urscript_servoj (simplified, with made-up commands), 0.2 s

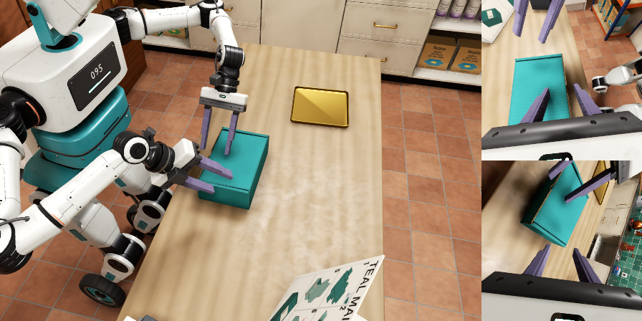R joints 76 53 -70 121 -114 62 -52, 524 -104 133, 55 44 -71, 63 35 70, 58. L joints 87 44 -85 105 -73 63 -29, 453 43 91, 1 -58 -82, -100 -7 4, 63. Torso joints 312. Base. Camera 793 -677 889, -23 64 -73, 94 34 -1
right: servoj([1.3327, 0.9310, -1.2217, 2.1171, -1.9882, 1.0899, -0.9142])
right: rq_move(139)
left: servoj([1.5177, 0.7697, -1.4869, 1.8251, -1.2744, 1.0930, -0.4988])
left: rq_move(130)
set_torso([0.312])
set_base([0.000, 0.000, 0.0000])

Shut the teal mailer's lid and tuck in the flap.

right: servoj([1.3186, 0.9610, -1.2087, 2.1283, -1.9758, 1.0750, -0.8882])
left: servoj([1.5175, 0.7669, -1.4871, 1.8195, -1.2704, 1.0977, -0.5007])
set_base([0.000, 0.000, -0.0003])
